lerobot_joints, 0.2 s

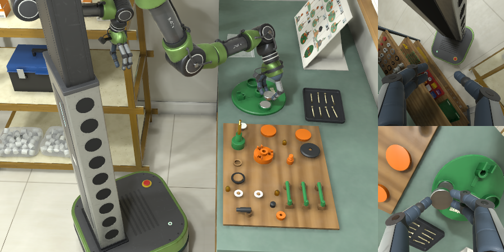R joints -10 15 72 -41 -88 -88, 559 -211 937, 0 -1 -100, -18 98 -1, 34, tips 0 -26 144, 12 25 146, -12 25 146. L joints -5 -48 128 -15 -95 -75, 118 190 962, -10 -39 -92, -24 90 -36, 50, tips 0 34 145, 12 -33 146, -12 -33 146. Torso joints 825. Base. Camera -351 -1330 2118, 33 64 -69, 89 -46 -1
{"right_j1.pos": -9.9, "right_j2.pos": 14.9, "right_j3.pos": 72.2, "right_j4.pos": -40.6, "right_j5.pos": -87.7, "right_j6.pos": -88.3, "right_grip.pos": 27, "right_thumb_x.pos": 0.0, "right_thumb_y.pos": -25.8, "right_thumb_z.pos": 144.3, "right_index_x.pos": 11.5, "right_index_y.pos": 25.0, "right_index_z.pos": 146.4, "right_middle_x.pos": -11.5, "right_middle_y.pos": 24.8, "right_middle_z.pos": 146.4, "left_j1.pos": -5.4, "left_j2.pos": -48.3, "left_j3.pos": 128.1, "left_j4.pos": -14.9, "left_j5.pos": -94.9, "left_j6.pos": -74.7, "left_grip.pos": 39, "left_thumb_x.pos": 0.0, "left_thumb_y.pos": 34.2, "left_thumb_z.pos": 145.5, "left_index_x.pos": 11.5, "left_index_y.pos": -32.7, "left_index_z.pos": 146.3, "left_middle_x.pos": -11.5, "left_middle_y.pos": -32.7, "left_middle_z.pos": 146.3, "t1.pos": 825.2, "forward.pos": 0.0, "left.pos": 0.0, "turn_left.pos": 0.0}

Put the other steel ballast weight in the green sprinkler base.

{"right_j1.pos": -17.5, "right_j2.pos": 18.7, "right_j3.pos": 66.9, "right_j4.pos": -40.2, "right_j5.pos": -86.5, "right_j6.pos": -87.2, "right_grip.pos": 15, "right_thumb_x.pos": 0.0, "right_thumb_y.pos": -5.6, "right_thumb_z.pos": 137.7, "right_index_x.pos": 11.5, "right_index_y.pos": 8.0, "right_index_z.pos": 141.4, "right_middle_x.pos": -11.5, "right_middle_y.pos": 7.8, "right_middle_z.pos": 141.4, "left_j1.pos": -5.3, "left_j2.pos": -48.3, "left_j3.pos": 128.1, "left_j4.pos": -14.9, "left_j5.pos": -94.8, "left_j6.pos": -74.8, "left_grip.pos": 40, "left_thumb_x.pos": 0.0, "left_thumb_y.pos": 34.4, "left_thumb_z.pos": 145.5, "left_index_x.pos": 11.5, "left_index_y.pos": -33.3, "left_index_z.pos": 146.4, "left_middle_x.pos": -11.5, "left_middle_y.pos": -33.3, "left_middle_z.pos": 146.4, "t1.pos": 825.3, "forward.pos": 0.1, "left.pos": 0.1, "turn_left.pos": 0.0}
